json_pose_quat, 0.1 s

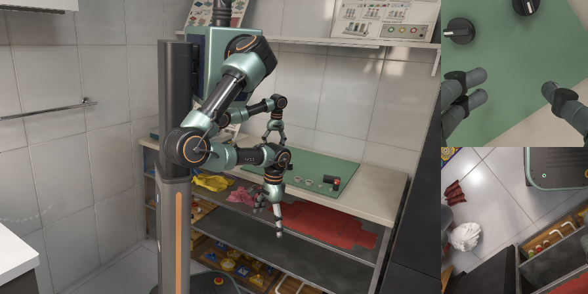R 154 -277 867, 0 0 -100, 0 100 0, 126, tips 0 -75 146, 12 74 147, -12 74 147. L 472 278 910, 0 1 -100, -99 14 0, 52, tips 0 35 146, 12 -34 147, -12 -34 147. Base. Camera -323 -1052 1446, 33 88 -34, 94 -34 5
{"right": {"position": [0.154, -0.277, 0.867], "rotation": [0.001, 0.000, 1.000, 0.001], "gripper": 0.126, "thumb": [0.000, -0.075, 0.146], "index": [0.012, 0.074, 0.147], "middle": [-0.012, 0.074, 0.147]}, "left": {"position": [0.472, 0.278, 0.910], "rotation": [0.002, -0.657, 0.753, 0.001], "gripper": 0.052, "thumb": [0.000, 0.035, 0.146], "index": [0.012, -0.034, 0.147], "middle": [-0.012, -0.034, 0.147]}, "base": [0.000, 0.000, 0.000]}

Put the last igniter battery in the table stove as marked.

{"right": {"position": [0.152, -0.276, 0.867], "rotation": [0.002, 0.001, 1.000, 0.000]}, "left": {"position": [0.470, 0.279, 0.910], "rotation": [0.003, -0.657, 0.753, -0.001], "thumb": [0.000, 0.035, 0.145], "index": [0.012, -0.034, 0.146]}, "base": [0.013, -0.037, -0.111]}
